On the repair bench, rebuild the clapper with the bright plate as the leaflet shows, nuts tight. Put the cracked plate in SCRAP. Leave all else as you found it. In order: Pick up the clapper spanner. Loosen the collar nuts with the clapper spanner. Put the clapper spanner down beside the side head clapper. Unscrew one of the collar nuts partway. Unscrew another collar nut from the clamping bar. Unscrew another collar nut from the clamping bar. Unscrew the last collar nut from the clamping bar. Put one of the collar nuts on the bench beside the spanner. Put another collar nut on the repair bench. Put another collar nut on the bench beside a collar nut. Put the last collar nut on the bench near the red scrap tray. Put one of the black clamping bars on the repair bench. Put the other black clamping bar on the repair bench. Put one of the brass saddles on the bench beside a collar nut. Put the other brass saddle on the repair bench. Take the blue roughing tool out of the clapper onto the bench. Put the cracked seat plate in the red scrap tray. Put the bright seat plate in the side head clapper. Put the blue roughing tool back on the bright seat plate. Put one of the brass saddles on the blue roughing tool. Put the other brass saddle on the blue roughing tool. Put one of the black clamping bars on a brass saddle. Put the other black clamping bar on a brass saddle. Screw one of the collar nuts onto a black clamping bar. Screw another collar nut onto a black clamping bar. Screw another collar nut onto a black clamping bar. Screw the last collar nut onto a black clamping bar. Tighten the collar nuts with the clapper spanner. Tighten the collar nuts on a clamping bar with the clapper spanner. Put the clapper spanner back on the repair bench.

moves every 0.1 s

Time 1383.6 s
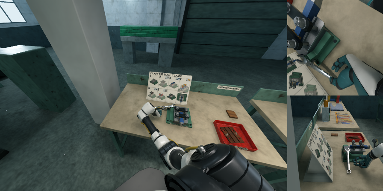C540 R537665391535533588525587457022t515529624i524565625m506565625r490540566l479539560e534630287

R502501507
R504503512500500499500
R504504514500500498500
R504504514
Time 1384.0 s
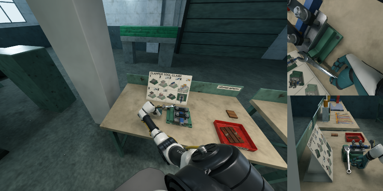C540 R538666396536533588526586457022t515529624i524565625m506565625r490540566l479539560e533628291

R504503512
R504502509
R503501506
hold
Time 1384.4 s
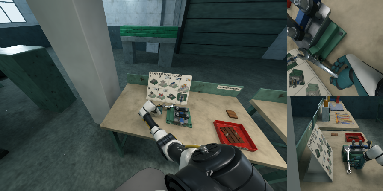C540 R540668400536533588527586457022t515529624i524565625m506565625r490540566l479539560e532625295

hold
hold
Rt501507500i498494500m498493500
Rt504523494i498487496m498488495
Rt504524493i498487496m499488495
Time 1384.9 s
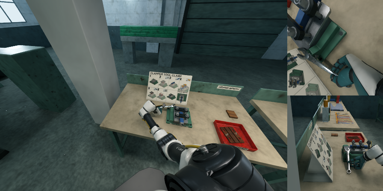C540 R540668400536533588527586457002t517540623i522557624m505558623r490540566l479539560e532625295

Rt504523492i499487495m500488494
Rt504526487i499488494m500488493
Rt504527486
Ri499488495
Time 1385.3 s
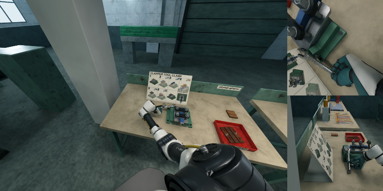C540 R540668400536532588527586457000t517542623i522557623m504557623r490540566l479539560e532625295

Rt504526486
Ri498487495
Rt504525486
hold
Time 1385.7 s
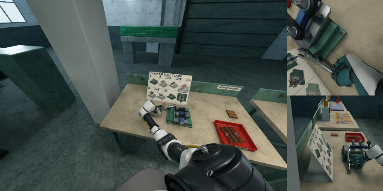C540 R540668400536532588527586457000t517542622i523557624m503557623r490540566l479539560e532625295

hold
R500496499
R500492499
R500484499
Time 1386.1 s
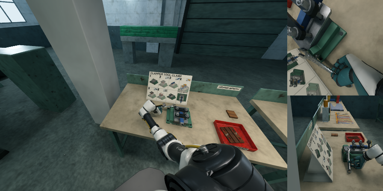C540 R540667400536533588527586457000t517542622i522557624m503557622r490540566l479539560e533625295

R500475499
R500467499
R499463499
R499467499
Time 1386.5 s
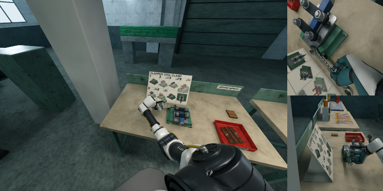C540 R540655400535533588527586457000t521543622i522559624m504553620r490540566l479539560e534625296

R499476499i499487495m501494497
R500486499t500524487
R500492499
hold
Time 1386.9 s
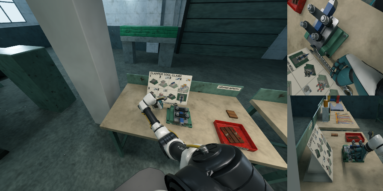C540 R540651400536533588527586457000t521543622i523560625m504553621r490540566l479539560e535625296

Rt499523488
hold
hold
R500492497501500500500
R500486495
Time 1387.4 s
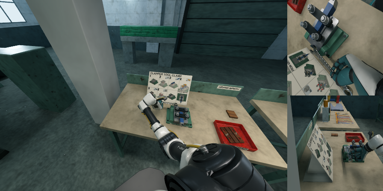C540 R540650400536532588526586457000t521543622i523560625m504553621r490540566l479539560e535625296

R500475493502499501500
R500468491503498501500
R501463490504498502500
R501463489503499502500
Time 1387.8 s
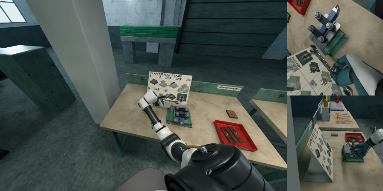C540 R540640397533530589526588461000t521543622i523560625m504553621r490540566l479539560e538625295

R500469492503499501500
R500478494
R499489496501500500500
hold
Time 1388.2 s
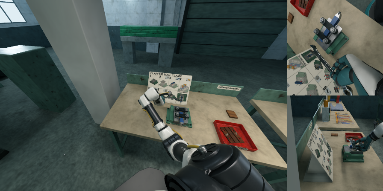C540 R540631395532528591525590463000t521543622i523560625m504553621r490540566l479539560e540625295

hold
hold
B501501500
B505507500
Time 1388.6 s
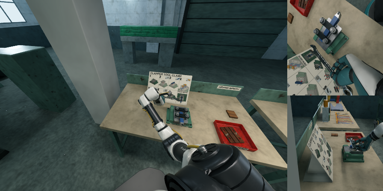C540 R540631395532528590524590463000t521543622i523560625m504553621r490540566l479539560e540625295

B512515499
B517521498
B514517498
B507509500
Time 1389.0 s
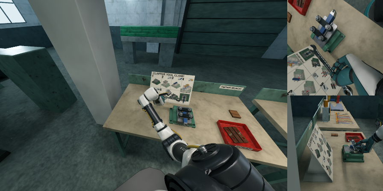C540 R539631395532528591525590463000t521543622i523560625m504553621r490540566l479539560e540625295

hold
hold
R507498498
hold
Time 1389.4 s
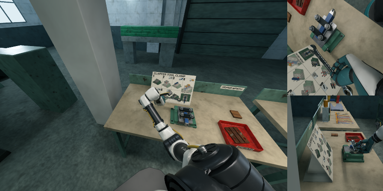C540 R540631395532528590524590463000t521543622i523560625m504553621r490540566l479539560e540625295

hold
hold
hold
hold
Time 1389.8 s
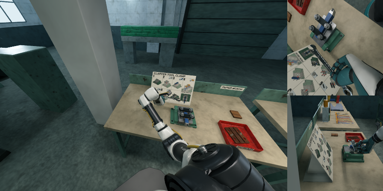C540 R540631395532528590525590463000t521543622i523560625m504553621r490540566l479539560e540625295

hold
hold
R498498489502498501500
R497499478504496503500
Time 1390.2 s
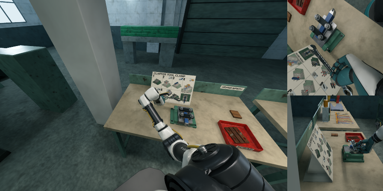C540 R540631395531528591524590464000t521543622i523560625m504553621r490540566l479539560e540626294

R497500463508494506500
R498500456510492507500
R499504459509492507500
R501508469507494505500
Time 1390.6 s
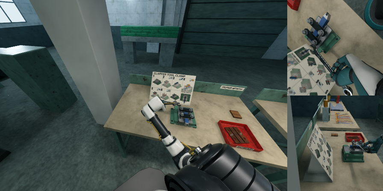C540 R539632380520520596519595476000t521543622i523560625m504553621r490540566l479539560e552632278

R503509485
R503509495501499501500
R501505501
hold
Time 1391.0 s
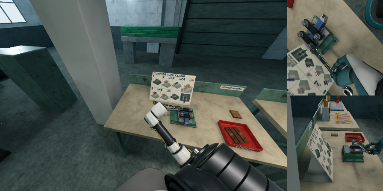C540 R540635376517517597516597480000t521543622i523560625m504553621r490540566l479539560e558632273

hold
hold
R501500499502500500500
R503501499504499500500
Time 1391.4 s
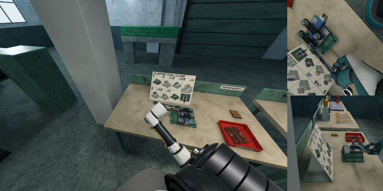C540 R540636377517517597516597480000t521543622i523560625m504553621r490540566l479539560e558632272

R506502500505499500500
R508502501505499500500
R510502502
R511502501501500500500
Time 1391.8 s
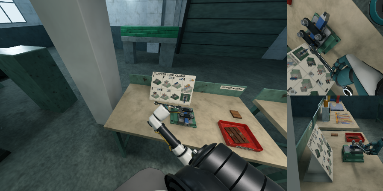C540 R543637377516511598516598486000t520543622i523560625m504553621r490540566l479539560e564631270

R510501501
R508500501
hold
hold
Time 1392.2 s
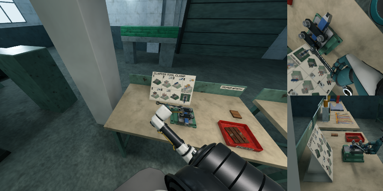C540 R546638378516511598515598486000t521543622i523560625m504553621r490540566l479539560e569629271

hold
hold
hold
R499498503500503500500
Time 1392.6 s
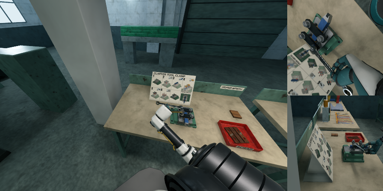C540 R546638378516511598516598486000t521543622i523560625m504553621r490540566l479539560e569629271

R499499507500506500500
R499499513500511500500
R499499517500515499500
R499498520501518499500
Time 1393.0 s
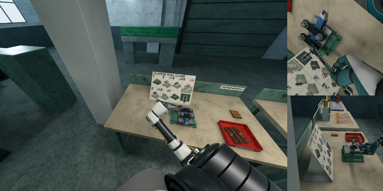C540 R547638383532511594513598484000t521543622i523560625m504553621r490540566l479539560e559631276

R500498520501518500500
R502498520500519500500
R503497519500519500500
R504497518500518500500
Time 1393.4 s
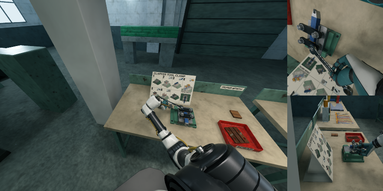C540 R549638391555511583509598481000t521543622i523560625m504553621r490540566l479539560e545629287

R505497517501516500500
R506497515501514500500
R506497513501512500500
R505497510500509500500
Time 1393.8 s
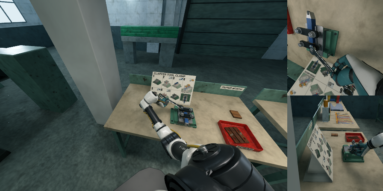C540 R551638396569511571505598480000t521543622i523560625m504553620r490540566l479539560e538625297

R504497508500506500500
hold
hold
hold
R503497505501503499500
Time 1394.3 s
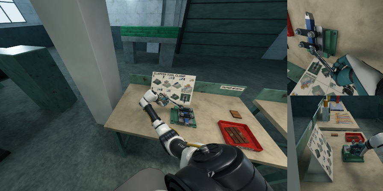C540 R552638397572512568504598479000t521543622i523560625m504554621r490540566l479539560e536623300

R505497508501506499500
R506497510501507500500
R506497508501506500500
R505496506
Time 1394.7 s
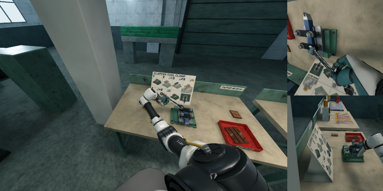C540 R553638399578511562502598480000t521544622i523560625m504554621r490540566l479539560e534619304

hold
R503496502500500500500
hold
hold
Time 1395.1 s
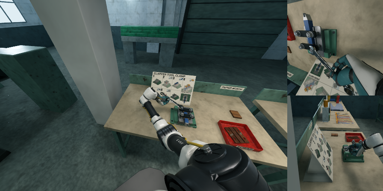C540 R554638400579512561502598479000t521544622i523560625m504554621r490540566l479539560e533618305

R505497505501503499500
R507497508501506499500
R508497509501507500500
R508497508501506500500
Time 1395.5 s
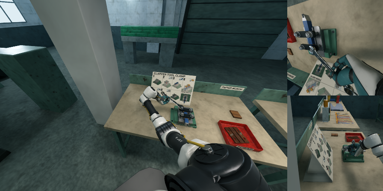C540 R555638401583511555500598479000t521544622i523560625m504554621r490540566l479539560e531615308

R506497506501504500500
hold
hold
hold
